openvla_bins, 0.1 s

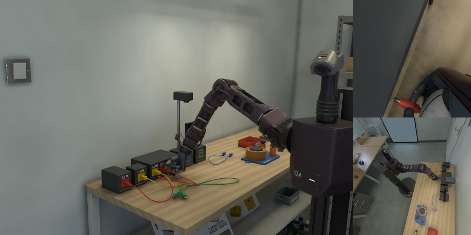R -47 241 1546, -83 45 -32, 31 86 41, 2, tips 15 28 91, 16 48 92, 5 38 53, -9 36 47, -18 35 43. Base. Camera 574, 1 -98 -20

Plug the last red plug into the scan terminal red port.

128 128 128 128 128 128 0 128 128 128 128 128 128 128 128 128 128 128 128 128 128 128 128 128 128
